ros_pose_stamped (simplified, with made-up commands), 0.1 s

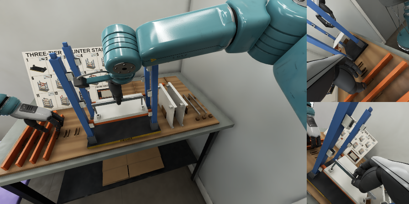R 552 -5 1020, 5 3 -100, 100 8 5, 1, tips 18 41 122, 24 57 124, 6 57 123. L 629 281 879, 14 0 -99, 0 100 0, 26, tips 15 -26 125, 21 -67 126, 4 -67 125. Base. Head -16 38. Camera 192 -24 1279, 76 -22 -61, -27 -96 0
right_pose: {position: {x: 0.5519, y: -0.0052, z: 1.0203}, orientation: {x: 0.679, y: 0.733, z: 0.028, w: 0.009}}
right_gripper: {position: 0.0010}
right_thumb: {thumb_x: 0.0178, thumb_y: 0.0406, thumb_z: 0.1221}
right_index: {index_x: 0.0242, index_y: 0.0568, index_z: 0.1238}
right_middle: {middle_x: 0.0060, middle_y: 0.0565, middle_z: 0.1228}
left_pose: {position: {x: 0.6285, y: 0.2809, z: 0.8787}, orientation: {x: 0.000, y: 0.997, z: 0.000, w: 0.071}}
left_gripper: {position: 0.0262}
left_thumb: {thumb_x: 0.0152, thumb_y: -0.0259, thumb_z: 0.1247}
left_index: {index_x: 0.0214, index_y: -0.0673, index_z: 0.1255}
left_middle: {middle_x: 0.0044, middle_y: -0.0670, middle_z: 0.1252}
base: {forward: 0.0000, left: 0.0000, turn_left: 0.000}
head: {pan: -0.278, tilt: 0.662}

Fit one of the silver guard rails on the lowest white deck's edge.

right_pose: {position: {x: 0.5517, y: -0.0064, z: 1.0159}, orientation: {x: 0.689, y: 0.725, z: 0.016, w: 0.005}}
right_gripper: {position: 0.0000}
right_thumb: {thumb_x: 0.0197, thumb_y: 0.0617, thumb_z: 0.1118}
right_index: {index_x: 0.0216, index_y: 0.0449, index_z: 0.1188}
right_middle: {middle_x: 0.0053, middle_y: 0.0460, middle_z: 0.1172}
left_pose: {position: {x: 0.6287, y: 0.2808, z: 0.8784}, orientation: {x: 0.000, y: 0.997, z: 0.000, w: 0.071}}
left_gripper: {position: 0.0261}
left_thumb: {thumb_x: 0.0150, thumb_y: -0.0261, thumb_z: 0.1247}
left_index: {index_x: 0.0214, index_y: -0.0673, index_z: 0.1256}
left_middle: {middle_x: 0.0043, middle_y: -0.0662, middle_z: 0.1256}
